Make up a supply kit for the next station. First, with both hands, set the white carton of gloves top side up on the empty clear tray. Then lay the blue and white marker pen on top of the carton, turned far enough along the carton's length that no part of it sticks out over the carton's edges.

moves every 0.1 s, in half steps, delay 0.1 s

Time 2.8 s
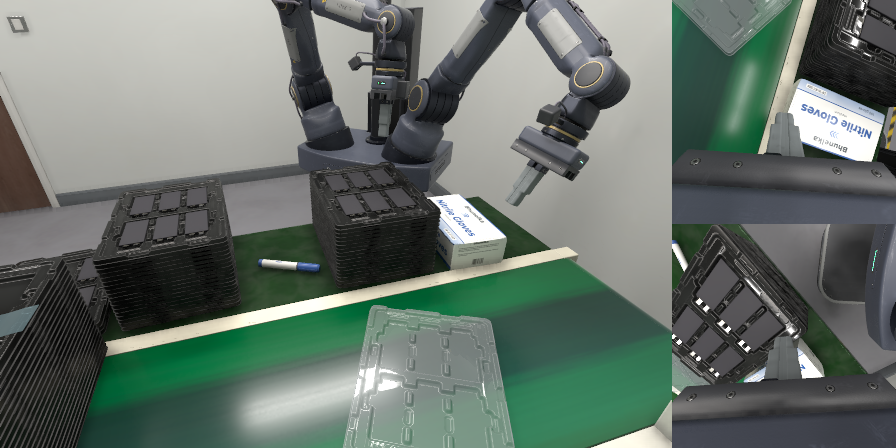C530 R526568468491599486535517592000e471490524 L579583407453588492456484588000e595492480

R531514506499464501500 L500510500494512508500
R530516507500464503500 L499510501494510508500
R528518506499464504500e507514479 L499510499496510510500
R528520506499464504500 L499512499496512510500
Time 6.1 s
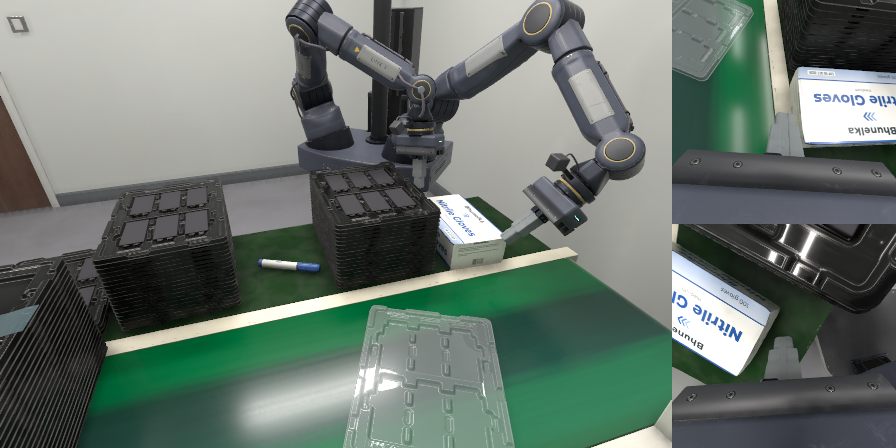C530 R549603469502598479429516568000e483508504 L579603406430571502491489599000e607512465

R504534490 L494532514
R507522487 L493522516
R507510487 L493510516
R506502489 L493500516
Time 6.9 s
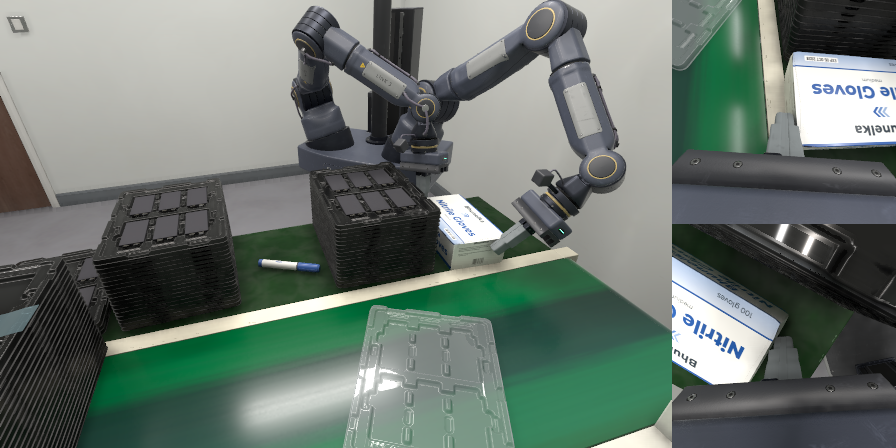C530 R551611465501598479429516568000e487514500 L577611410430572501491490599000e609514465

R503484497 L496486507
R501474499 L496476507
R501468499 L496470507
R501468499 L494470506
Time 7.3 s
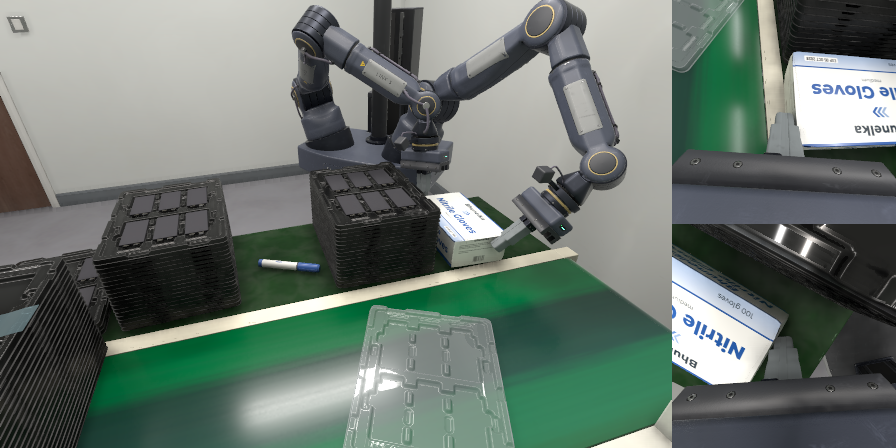C530 R551609464501598479429515569000e486513500 L577609410430572501491490599000e608512466

R503472497 L494476506
R503478497 L496480507
R503486497 L496488507
hold
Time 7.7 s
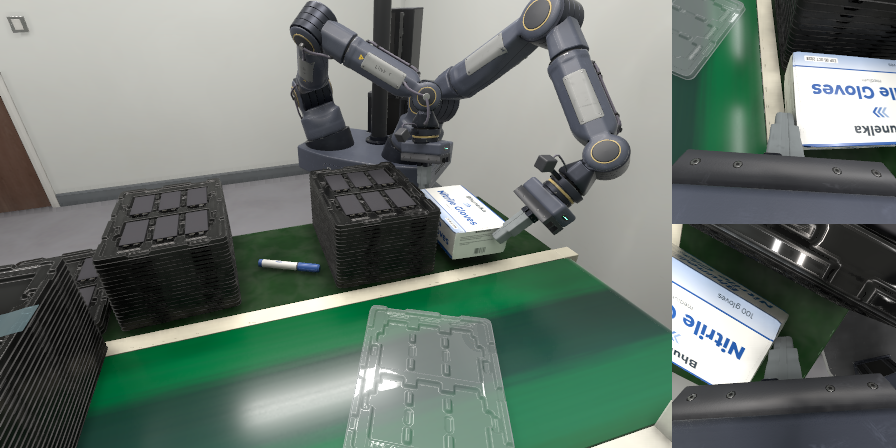C530 R551605465501598480429515569000e485511501 L577604410430572501491490599000e607509468

hold
R503472494 L497476503
R504446490 L499450499
R509420480 L503422489
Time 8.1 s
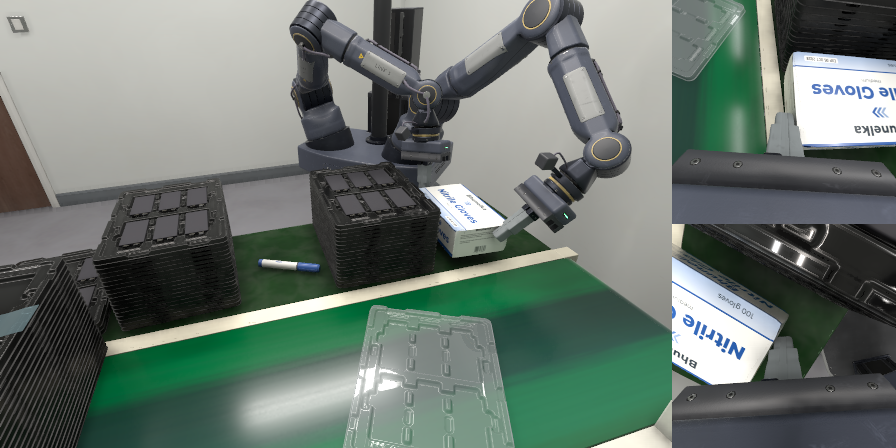C530 R551603464501598480429515569000e485511502 L577602410430572501491490599000e607509468

R513408468 L507410476
R517402452 L510406459
R516408439496500499500 L509412446
R510414422492500497500 L507418434500498503500
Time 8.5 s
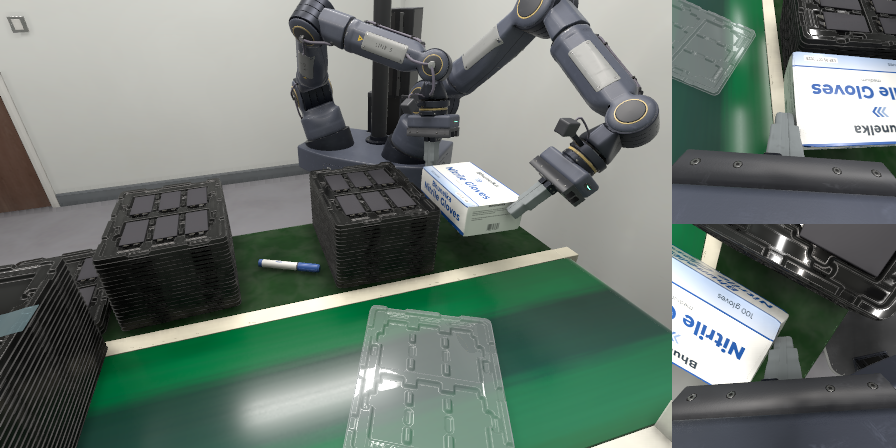C530 R554585458501598480429515569000e485508504 L579585404430572501491490599000e605505471

R499428417486500497500e517514492 L505430431500494503500
R485438405477500497500 L505436428501486501500
R472446398470498496500 L503446429501478501500
R462456399465496493500 L498458435500476503500
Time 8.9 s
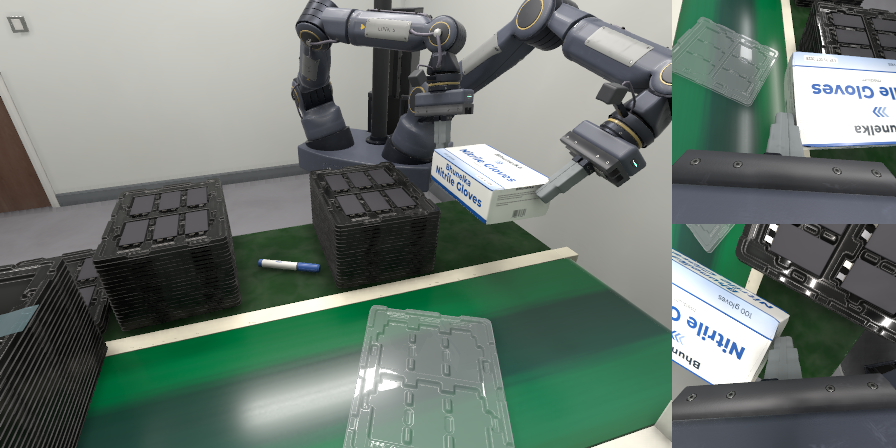C530 R553570440502596472429521567000e489510503 L582570388430572497486490598000e603510464

R454464399463496491500 L490466439500474503500
R450472401463494491500 L483474443500472500500
R444480401463494488500 L479478448500472500500
R443488408465494487500e446516486 L473486453500472503500
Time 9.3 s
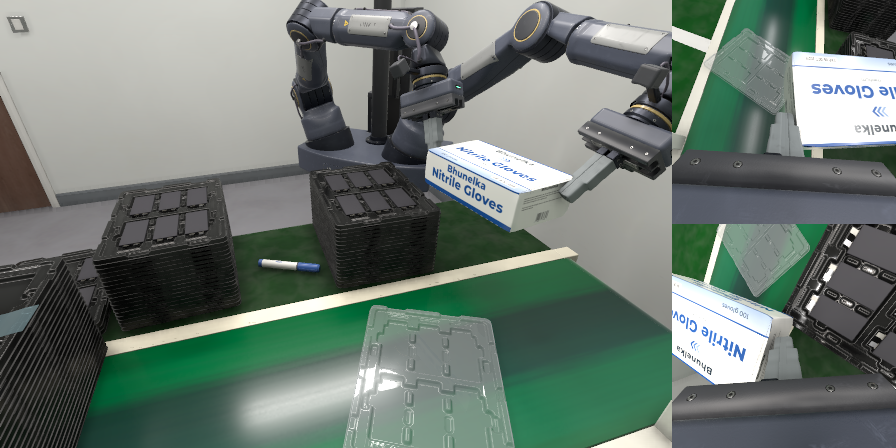C530 R544564419507586450429540558000e482509503 L581563373432571483466490594000e600514459

R440492408465494484500 L468492456500472503500
R440498416469492483500 L463498463500472500500
R437502419470492484500 L459502467500472500500
R434508422472492483500 L454506470499474501500
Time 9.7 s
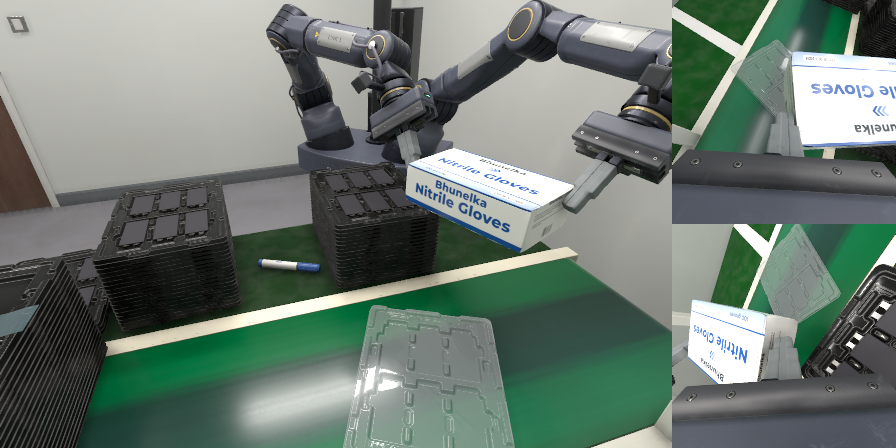C530 R530564399518571432432559544000e470513500 L576562363437571469447490584000e597513458

R434514425475492483500 L451514473499474501500
R433520429477492483500 L446520474500476503500
R434524433480490483500 L444526477501476501500
R435534437487486490500 L441536480500478500500
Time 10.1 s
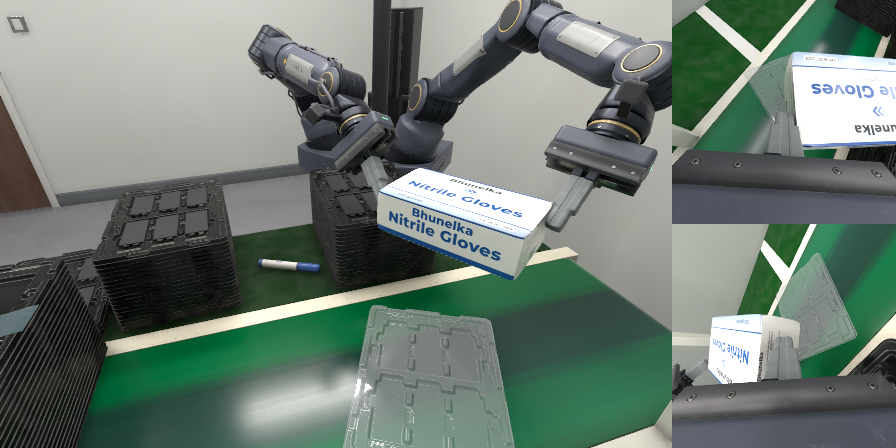C530 R515568383529556422437572529000e459524496 L567566356444571457432490572000e592510458

R435544443493482496500 L438546483499482501500
R439562453497486497500 L438564483500488503500
R449578466497494497500 L442576481501494501500
R465588481 L455588486
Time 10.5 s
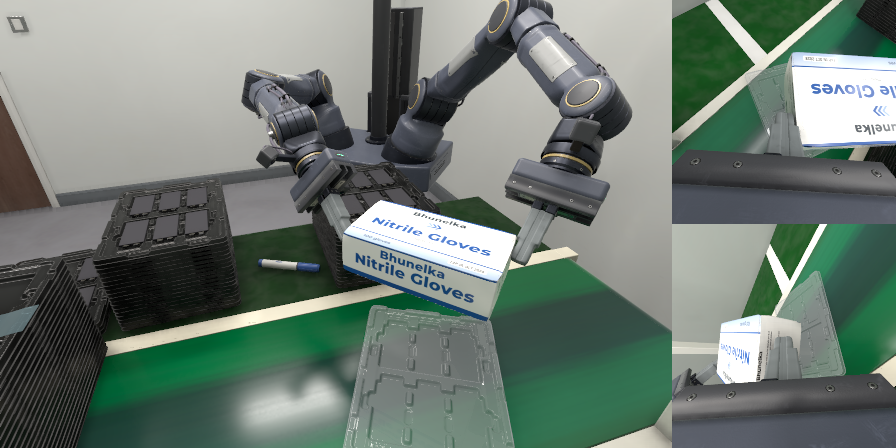C530 R500578370539551423438576519000e453547490 L556577351451571450422490562000e586511455

R479594490 L466596491
R492594497499498499500 L480596497
R500586500 L487586501
R504558504 L493558504
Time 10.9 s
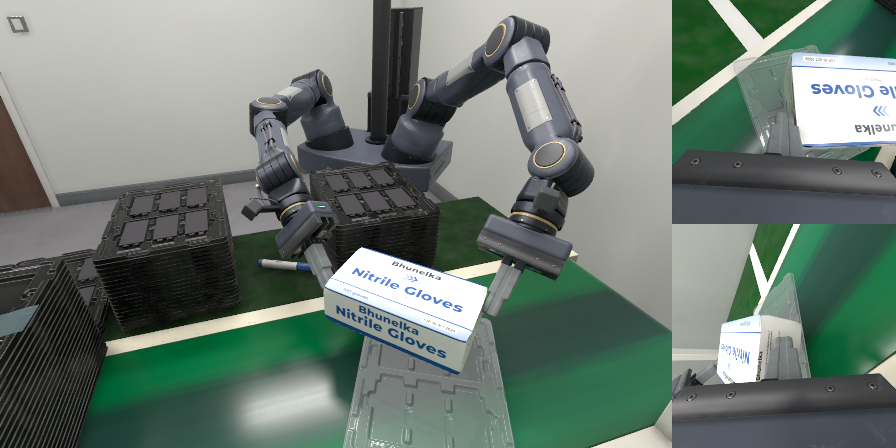C530 R494599366540550423438577519000e455562489 L550598348451572450422490561000e585521448

R506532506 L493532504
R504514504 L493516504
R506510503 L493512504
R507502504 L494506503
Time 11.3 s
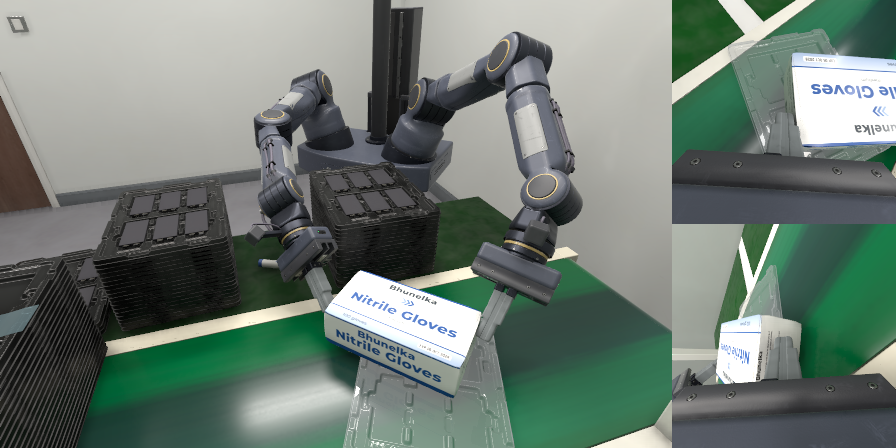C530 R494609366540550423438577518000e457569488 L550607348451571450422490561000e586527446

hold
hold
hold
R499498507 L501496501
R491494511 L507492501
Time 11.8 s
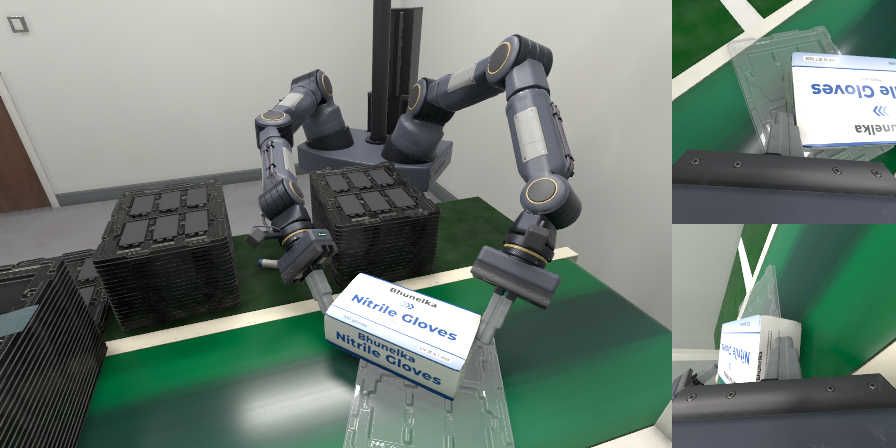C530 R494610366540550423439577518000e458569488 L550608348451571450422489561000e586527446

R483482520e460494511 L517478509
R476466532 L523460520499502499500
R469454554 L515436535501504490500
R463450573500500500510 L503416545504506482500e469420537
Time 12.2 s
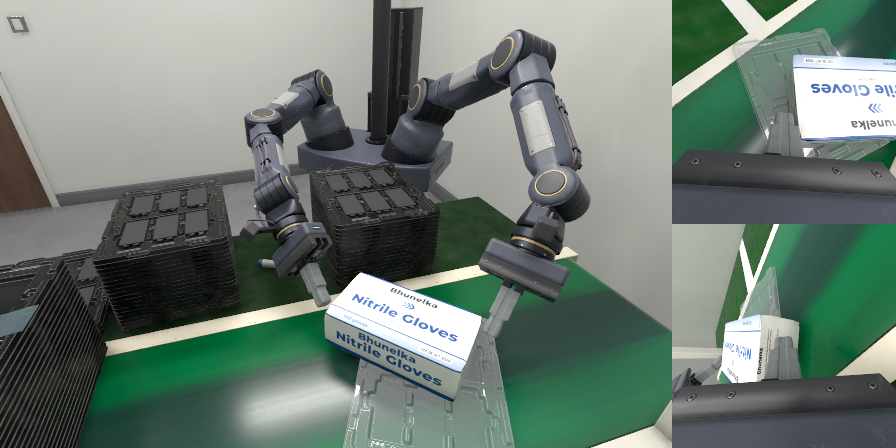C530 R491606370540550423439577518000e449566491 L553604349451571450422490562000e588524448

R457454587500500500507 L480408551507510476500
R458460592500500500512 L460418551509512475500
R461464592 L440432548510512470500
R461466595500498500512 L428442549510514468500
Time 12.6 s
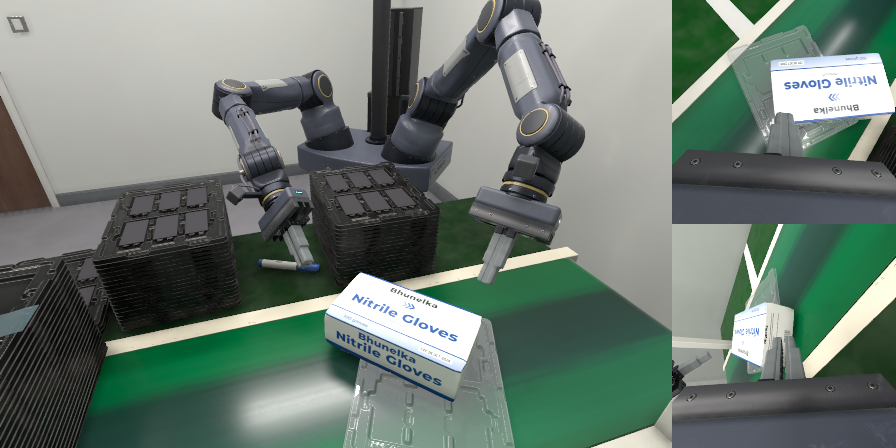C530 R482597387539550423439577518010e428549502 L550587359460580456426499567000e580507456

R461470595 L418458548510514468500
R463470596500500500520 L415472545510514468500
R464472595 L411488540510514468500
R464472595500498500510 L412498536509514466500
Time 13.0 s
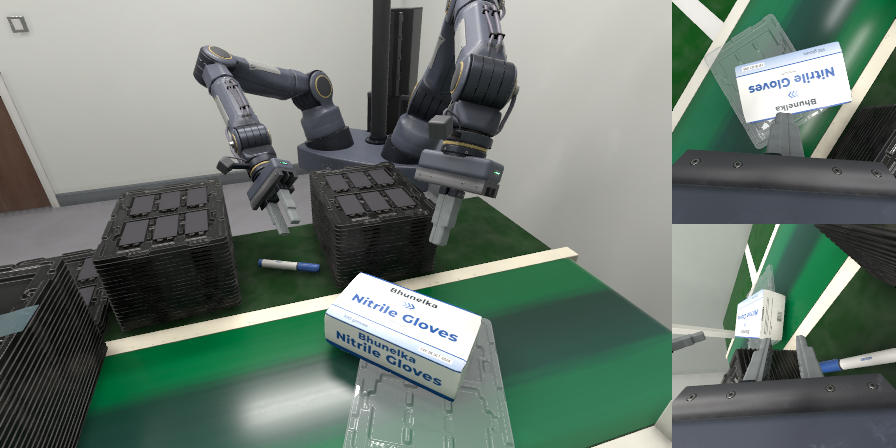C530 R474591407540550423439577518032e418531517 L532578369477591466434511575000e564499462

R463474596 L411514535509514466500
R464474595500500500509 L411528532510514468500
R467474595 L416546526510514468500
R465474593500498500507 L424560519509514469500
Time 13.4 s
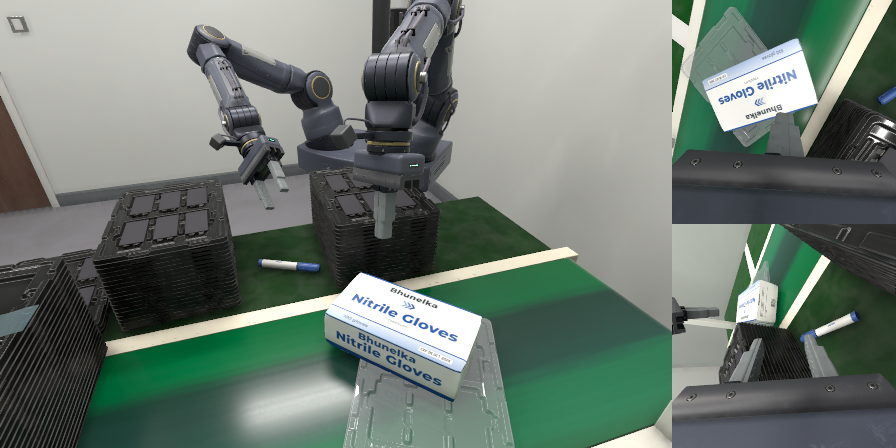C530 R465586428539550423439577518051e411521536 L513580376498597475447520582000e545503461

R464476595 L431574512510512470500
R464476595 L443584505509512472500
R465478593 L462588496506510477500
R464478595497500500500 L476582490504508482500
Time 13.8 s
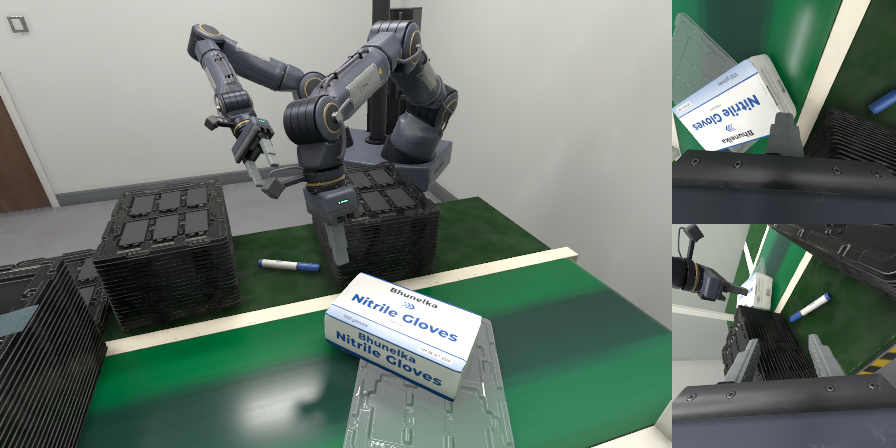C530 R457581449540550423439577519058e402523560 L498596379518596481461525588000e526521456

R463478593 L493562487503506489500
R461478595 L509542486503504494500
R466480587 L526516480
R468484582 L538504476
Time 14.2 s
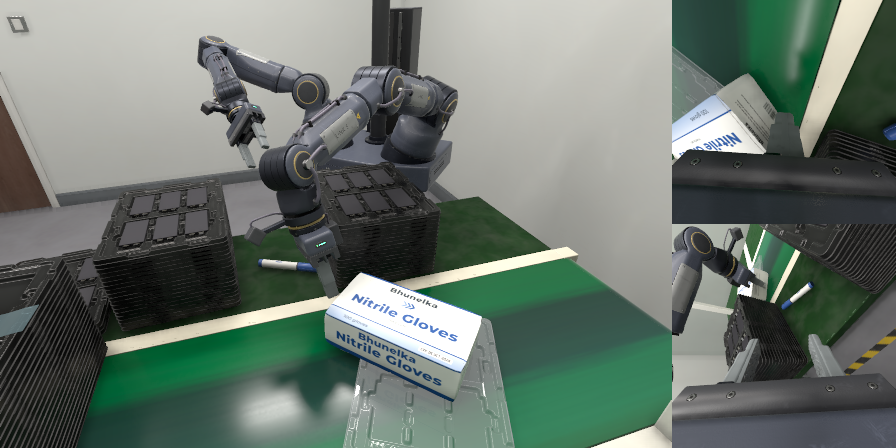C530 R449578469539550423439577518058e399533587 L495610376527595483467526591000e520539452

R476488561 L547498473499500501500
R483492539 L548498472
R491494520 L543498475
L531498483
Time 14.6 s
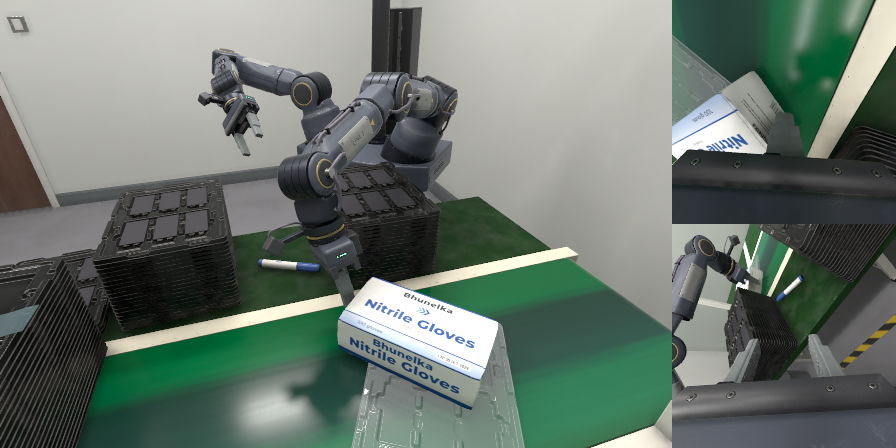C530 R443576483540550423439577518058e402543605 L504611371527595483467526591000e525541449

L518498493
hold
hold
hold
R501498501
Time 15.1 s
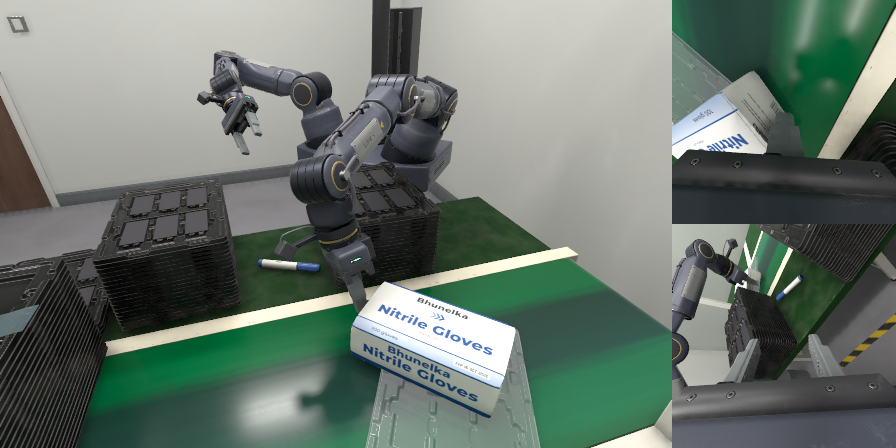C530 R443575484540549423439577518058e402544606 L507611368527595483467526591000e527542447

hold
R503498500
hold
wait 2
L493484510
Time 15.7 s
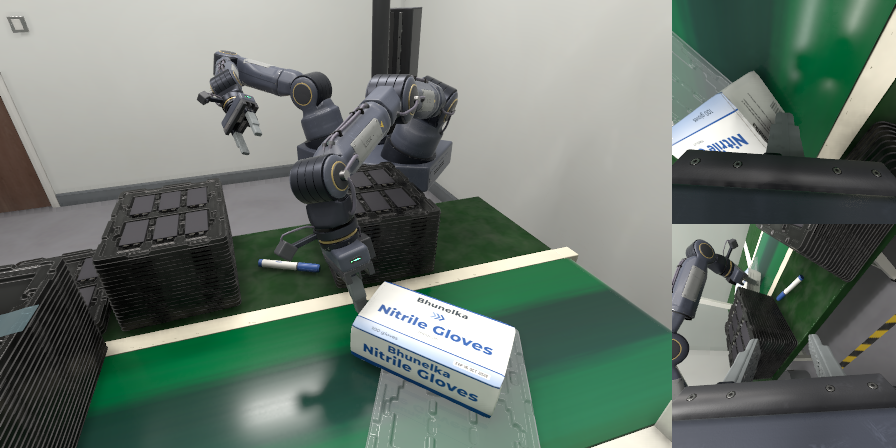C530 R443575484540549423439577518058e402544606 L507611368527595483467526591000e527542448

L480464520500502500510
L466442534504508499506
L456432546509514497513
L449430556510520496500
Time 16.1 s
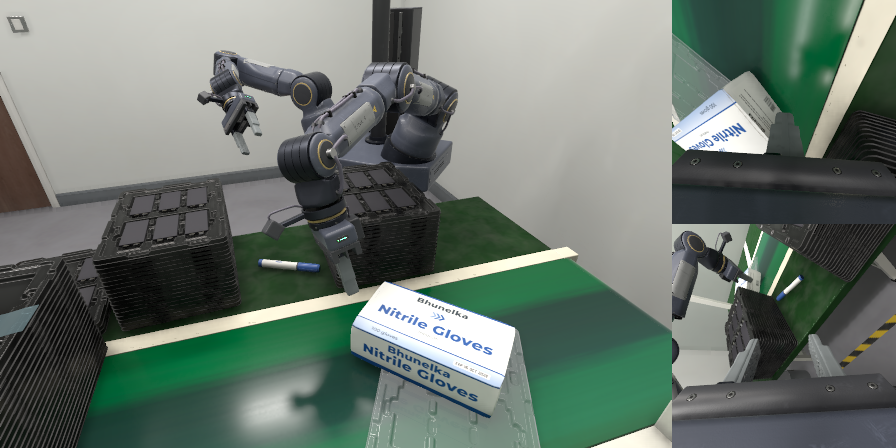C530 R443575484540549423439577518058e402544606 L502602373527595483471524593000e525536450

L444434563513524496525
L440446570514526494500
L437458576516528496518
L436480583516530496500
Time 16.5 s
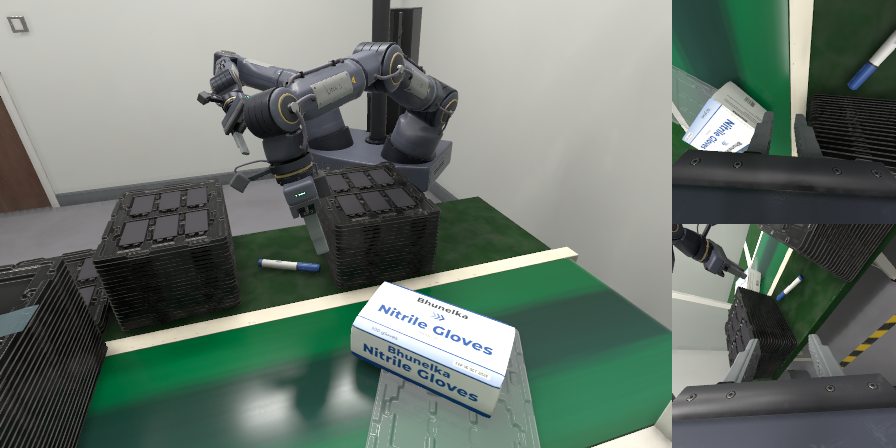C530 R443575484540549423439577518058e402544606 L489589387527595487489516598031e520528457

L439502583516528496504
L439526583514526494500
L446548576513524496500
L457560562511520497500
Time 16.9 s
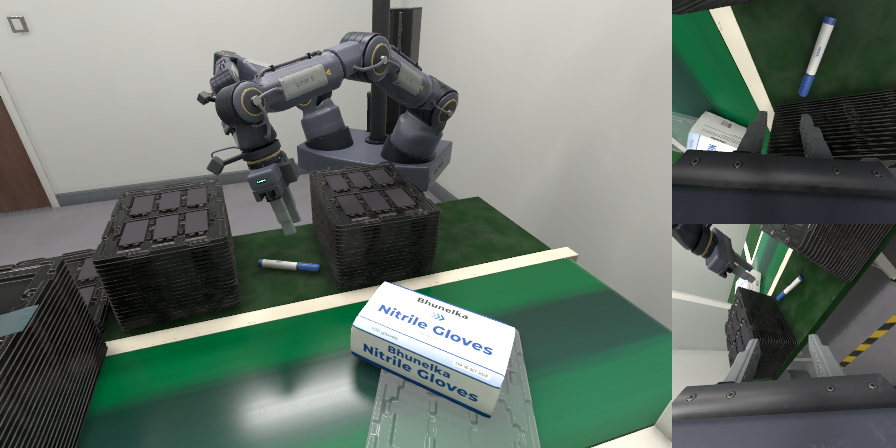C530 R443575484540549423439577518058e402544606 L475592405529595492510505599039e513524464

L470562549510516499500
L483554531
R504498501 L491540517
L499520507
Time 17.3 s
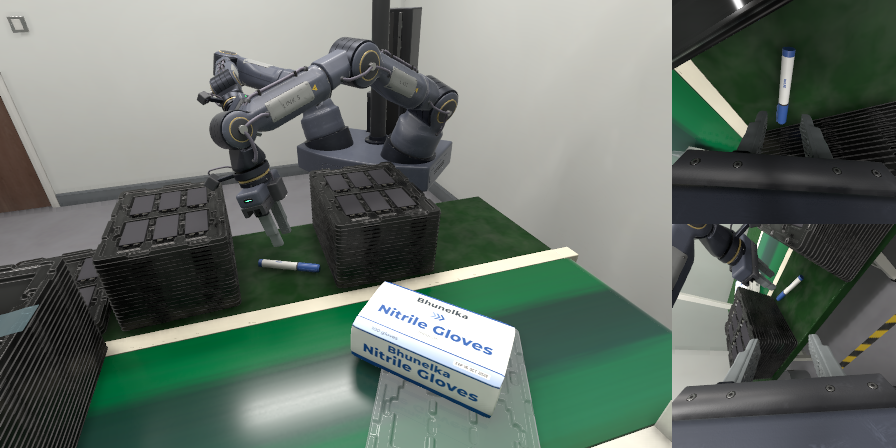C530 R443575484540549423439577518058e402544606 L469604414529595494520500598039e509526467

hold
hold
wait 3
L504498499
L507498499
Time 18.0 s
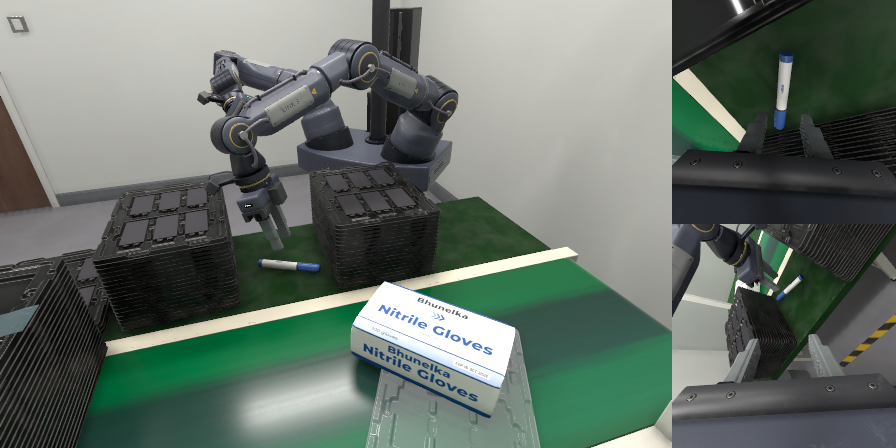C530 R443575484540549423439577518058e402543606 L468606414529595494519500598039e508527467

hold
hold
hold
L504510499500502500500
L506524497e491512503
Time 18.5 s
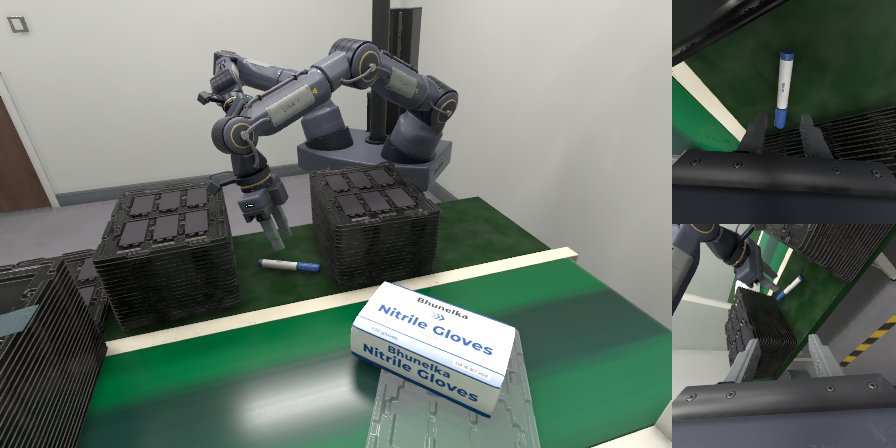C530 R443575484540549423439577518058e402543606 L469606414529595494519500598039e509527467

L509542497e490520499
L508554500
L510552499
L507540499
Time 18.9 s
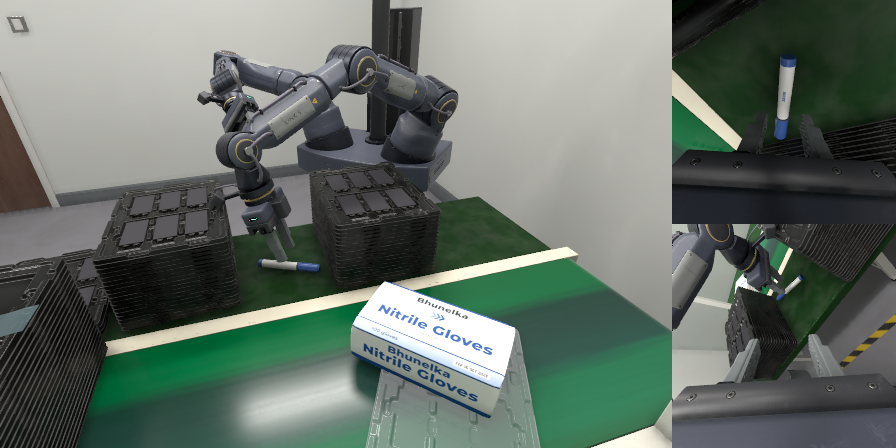C530 R443575484540549423439577518058e402543606 L470614413529595494520500598039e507530467

L504526501
L503512500
L503504500
hold
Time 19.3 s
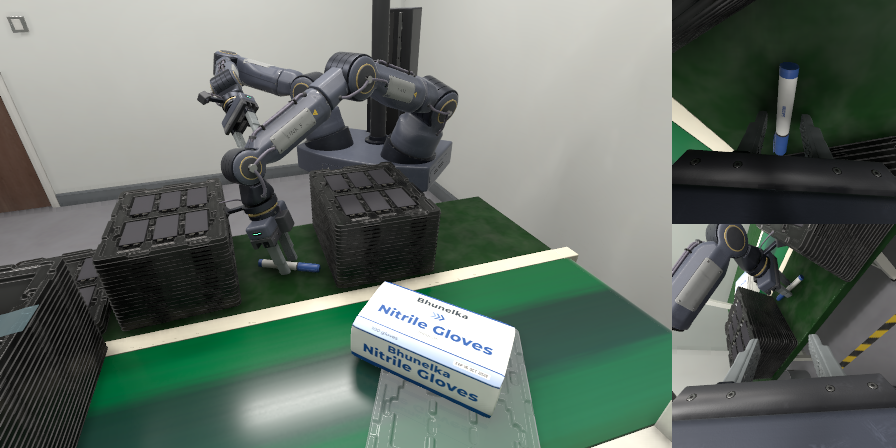C530 R443575484540549423439577518058e402543606 L471621413529595494520500598039e507533466

L501498501500500500461
hold
hold
hold
hold
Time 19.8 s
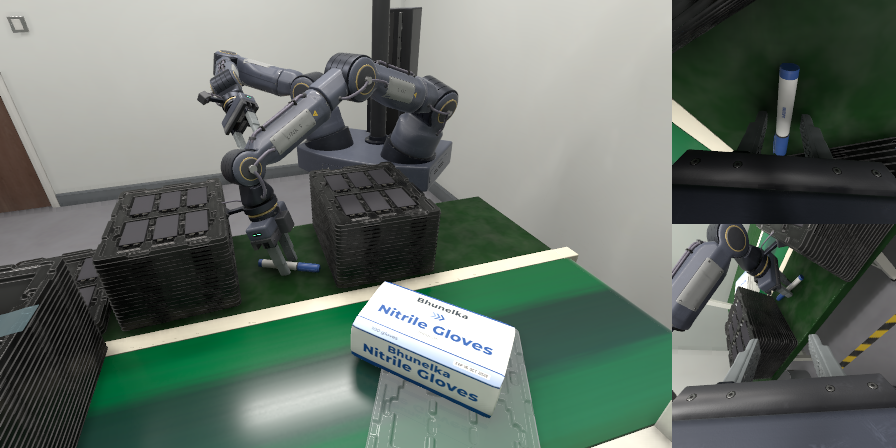C530 R443575484540549423439577518058e402543606 L471621413529595494520500598039e507534466

hold
hold
hold
L503496500
L503488500
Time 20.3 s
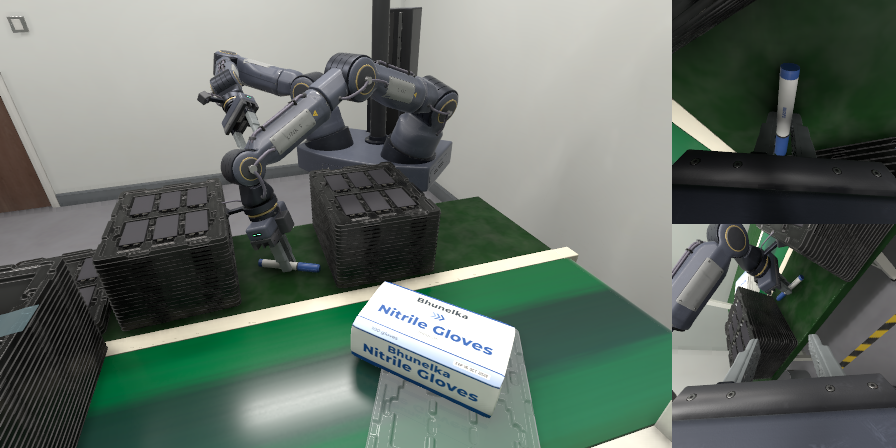C530 R443575484540549423439577518058e402543606 L471621413529595494520500598016e507534466

L501474501
L501454501
L500440503
L500444503
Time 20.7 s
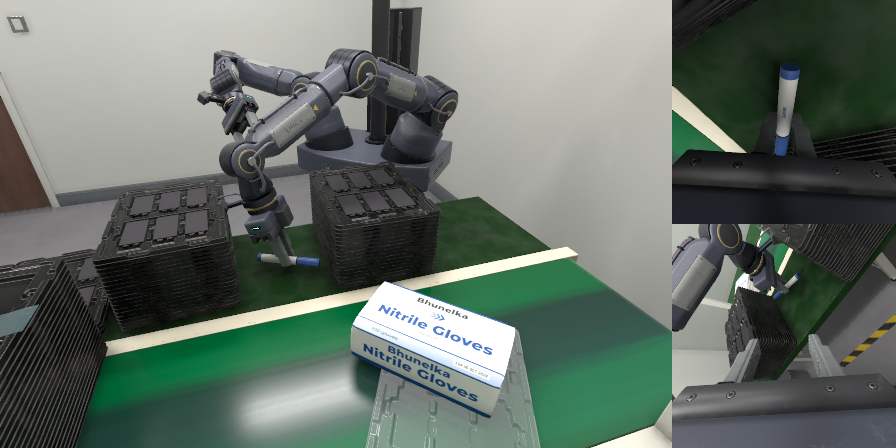C530 R443575484540549423439577518058e402543606 L471616413529595494520500598016e507531466

L499458501
L500476500
L503490500
hold
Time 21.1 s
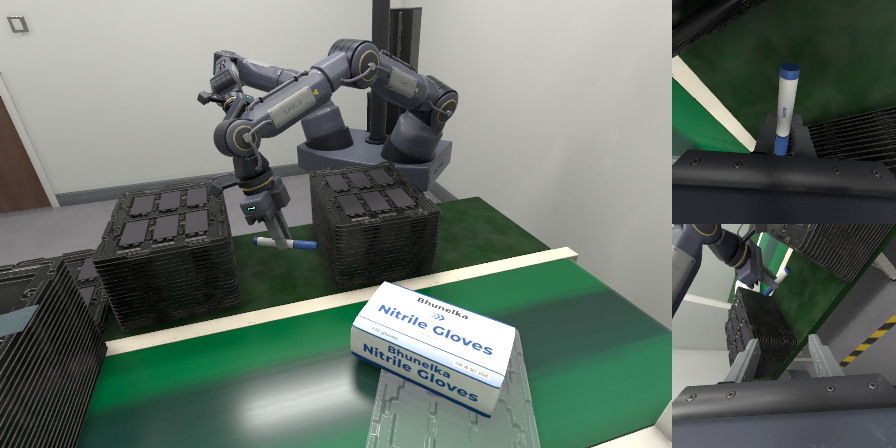C530 R443575484540549423439577518058e402543606 L470606413529595494520500598016e508527467

hold
L499478499
L494454497499502501500
L494428491497506503500
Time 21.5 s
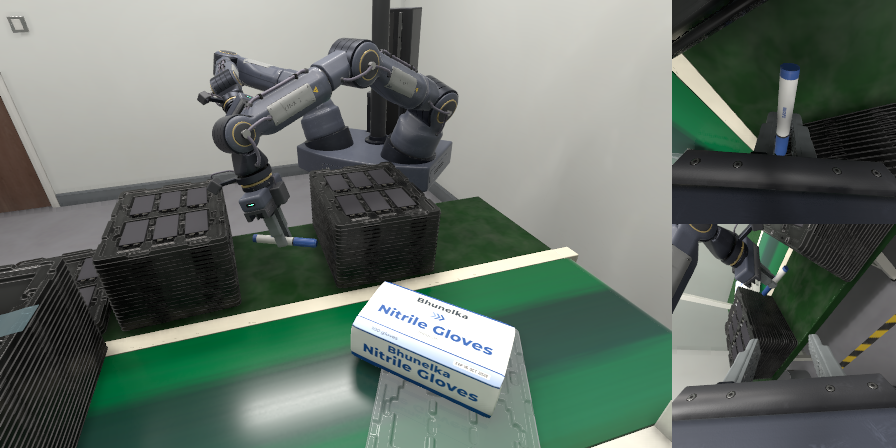C530 R443575484540549423439577518058e402543606 L470603413529595494520500598016e509527467

L500412483497508503500
L511404472497508503500
L527408462496510501500
L546422452496512501500
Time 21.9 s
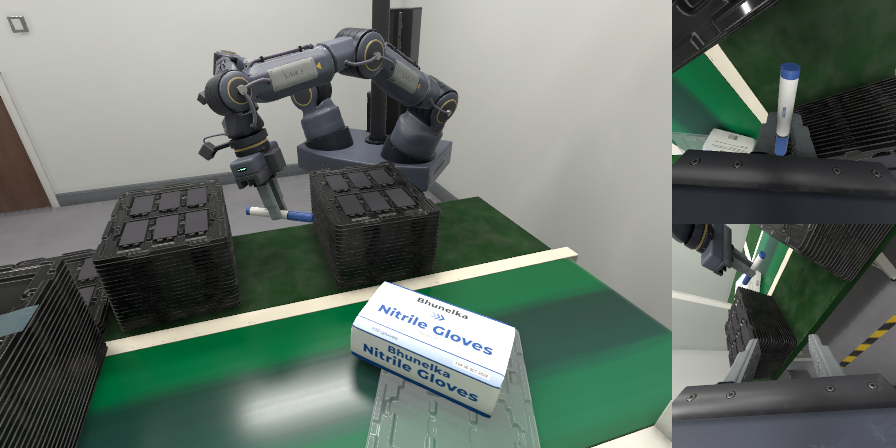C530 R443575484540549423439577518058e402543606 L470585408527596490526503596015e511522468

L560434444497512503500
L571454438497512503500
L578468434494512503500
L582486435494512503500
